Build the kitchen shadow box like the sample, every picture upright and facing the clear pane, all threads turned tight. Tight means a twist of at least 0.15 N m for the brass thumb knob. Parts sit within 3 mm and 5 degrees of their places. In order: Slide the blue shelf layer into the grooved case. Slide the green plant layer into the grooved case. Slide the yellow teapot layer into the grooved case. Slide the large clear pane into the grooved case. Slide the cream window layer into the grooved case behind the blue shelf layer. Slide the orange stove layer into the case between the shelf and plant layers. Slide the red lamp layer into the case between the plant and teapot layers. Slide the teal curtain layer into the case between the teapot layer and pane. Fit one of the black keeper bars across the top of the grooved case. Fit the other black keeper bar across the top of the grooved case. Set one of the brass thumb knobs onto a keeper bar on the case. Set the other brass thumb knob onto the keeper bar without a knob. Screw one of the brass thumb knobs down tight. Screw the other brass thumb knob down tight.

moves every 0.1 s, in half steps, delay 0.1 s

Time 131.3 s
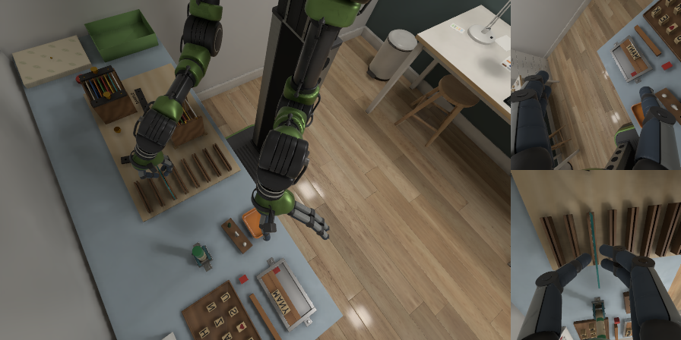C565 R437700337507600504584492553010t500486646i512512647m488513647e471638427 L536650279553571454419559500126t500575645i512426647m488426647e542650372

Rt500505500i500494500m500495500
R501502502t500505500i500494500m500495500
Rt500505500m500495500
Rt500502499i500497499m500499500
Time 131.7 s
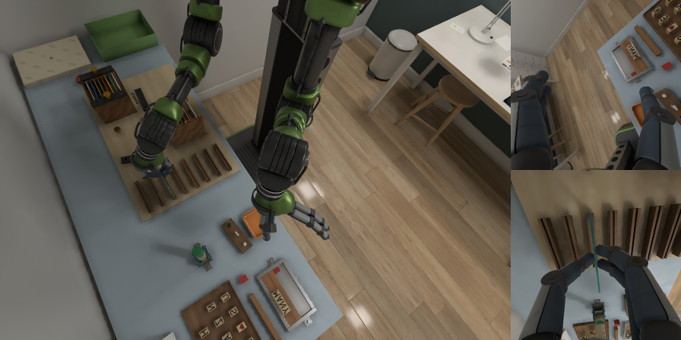C565 R437702337507600504584492554001t500490646i512508647m488508647e471638427 L536650279553571454419559500126t500575645i512426647m488426647e542650372

Rt500506497i500494497m500497498
R499496503t500510494i500491495m500494496
R499470503t500511494i500490495m500493496
R501440502m500492497
R502410504t500510496
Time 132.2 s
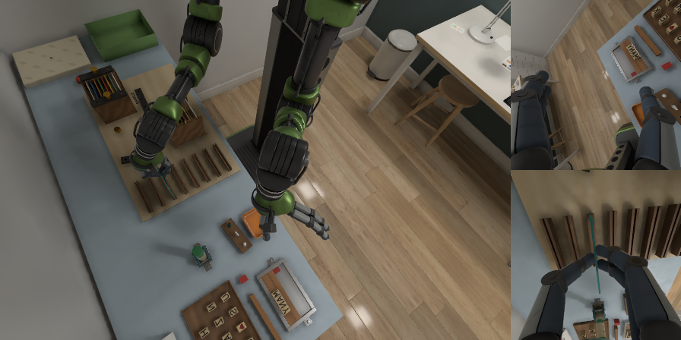C565 R437699337507600504584492554000t500492645i512507647m488507646e471638427 L536650279553571454419559500126t500575645i512426647m488426647e542650372

R503392507
R503382516
R506382530
R511394556503500501500
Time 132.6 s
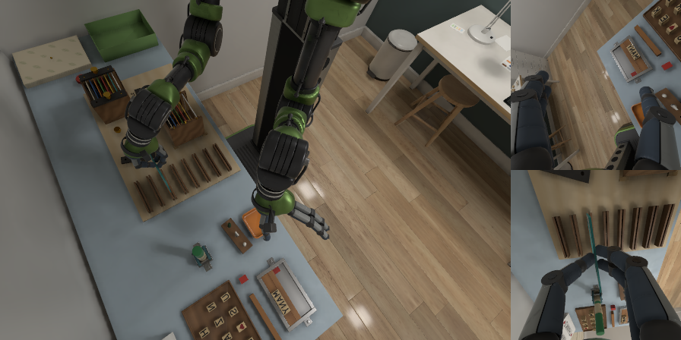C565 R437680338506600504584493554000t500492645i512506647m488507646e471638428 L536650279553571454419559500126t500575645i512426647m488426647e542650372

R515414581
R520440602505500502500
R523466616505500502500
R525486624505500502500
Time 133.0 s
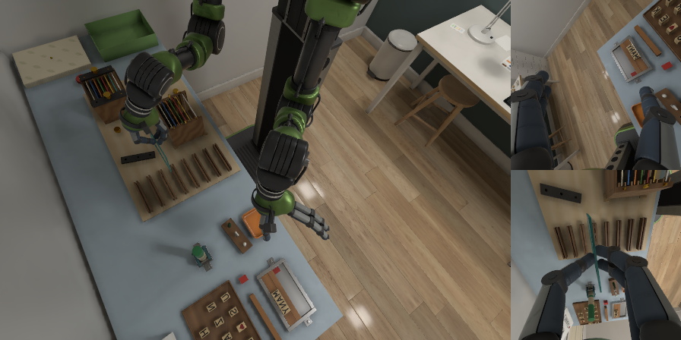C565 R440666352505600505584493553000t500492645i512506647m488507646e473642434 L536650279553571454419559500126t500575645i512426647m488426647e542650372

R526498626505500502500
R526502626505500502500
R525504624505500502500
R523504625505500502500
